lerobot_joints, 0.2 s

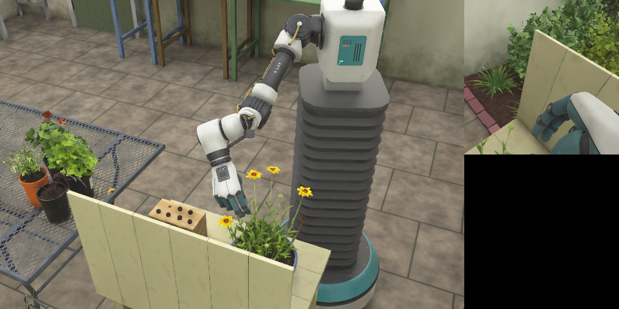R joints 45 25 72 46 -82 -1, 630 -343 371, 1 38 -93, 100 7 4, 22, tips 15 28 124, 24 65 125, 6 66 125, -10 40 66, -21 39 60. Torso joints 446. Base. Camera 1596 -292 1269, -80 -7 -59, -7 100 -2
{"j1.pos": 45.4, "j2.pos": 25.4, "j3.pos": 71.5, "j4.pos": 46.0, "j5.pos": -81.7, "j6.pos": -1.3, "grip.pos": 23, "thumb_x.pos": 15.3, "thumb_y.pos": 28.3, "thumb_z.pos": 124.0, "index_x.pos": 23.6, "index_y.pos": 65.4, "index_z.pos": 124.8, "middle_x.pos": 6.5, "middle_y.pos": 65.9, "middle_z.pos": 125.3, "ring_x.pos": -9.6, "ring_y.pos": 40.3, "ring_z.pos": 65.7, "little_x.pos": -21.5, "little_y.pos": 39.2, "little_z.pos": 59.5, "t1.pos": 446.2, "forward.pos": 0.0, "left.pos": 0.0, "turn_left.pos": 0.0}

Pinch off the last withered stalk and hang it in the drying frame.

{"j1.pos": 47.7, "j2.pos": 20.0, "j3.pos": 71.7, "j4.pos": 45.5, "j5.pos": -87.4, "j6.pos": -5.4, "grip.pos": 23, "thumb_x.pos": 15.4, "thumb_y.pos": 28.1, "thumb_z.pos": 124.0, "index_x.pos": 23.6, "index_y.pos": 65.5, "index_z.pos": 124.8, "middle_x.pos": 6.5, "middle_y.pos": 65.9, "middle_z.pos": 125.2, "ring_x.pos": -9.6, "ring_y.pos": 40.4, "ring_z.pos": 65.3, "little_x.pos": -20.8, "little_y.pos": 38.7, "little_z.pos": 59.6, "t1.pos": 446.2, "forward.pos": 0.1, "left.pos": -0.1, "turn_left.pos": 0.0}
